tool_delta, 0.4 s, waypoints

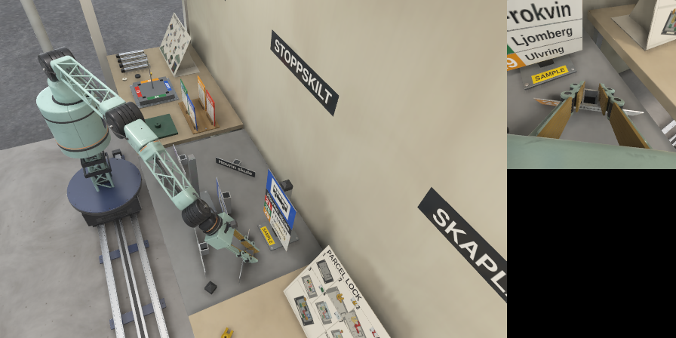R 55 1336 709, 67 73 -11, -16 0 -99, 36. Base. Camera 1379, 3 74 67, 100 -4 0

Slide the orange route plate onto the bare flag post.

R546481422502500497464 B500500500
